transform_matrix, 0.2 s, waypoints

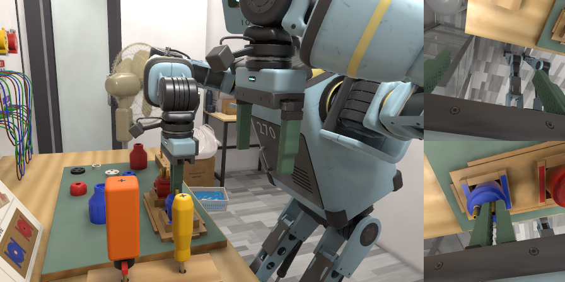R 424 95 106, 0 0 -100, 0 -100 0, 6. L 360 332 256, -1 0 -100, 0 -100 0, 110. Base. Camera 593 705 383, -37 -90 -25, -93 37 5
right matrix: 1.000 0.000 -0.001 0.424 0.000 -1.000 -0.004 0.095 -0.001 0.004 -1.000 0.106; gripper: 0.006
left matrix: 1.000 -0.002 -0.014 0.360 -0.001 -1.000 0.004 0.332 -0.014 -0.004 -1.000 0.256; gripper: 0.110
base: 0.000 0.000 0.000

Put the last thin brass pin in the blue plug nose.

right matrix: 1.000 0.001 -0.003 0.424 0.001 -1.000 -0.005 0.095 -0.003 0.005 -1.000 0.105; gripper: 0.021
left matrix: 1.000 -0.001 -0.014 0.360 -0.001 -1.000 0.004 0.332 -0.014 -0.004 -1.000 0.256
